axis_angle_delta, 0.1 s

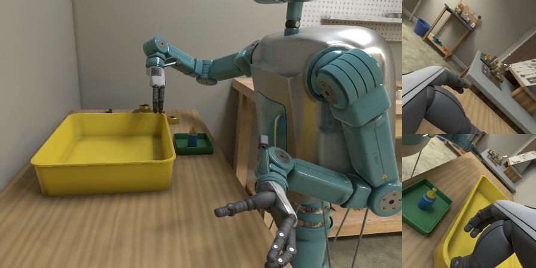R 464 -265 120, 1 -1 -100, 7 100 -1, 48, tips 15 15 124, 21 79 125, 4 78 125. L 362 399 78, 88 46 -13, 47 -87 17, 96, tips 15 12 123, 21 -106 124, 4 -106 125. Base. Camera 522 797 390, -19 -93 -33, -98 18 4

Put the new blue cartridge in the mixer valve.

right position: -4.2 3.3 -0.4; rotation: 0.05 0.02 1.00 8.5; gripper: 4.9; thumb: 0.0 -0.1 0.0; index: 0.0 0.0 0.0; middle: 0.0 0.1 0.0
left position: 0.0 0.0 0.0; rotation: -0.15 -0.99 0.06 0.1
base: 0.0 0.0 0.0
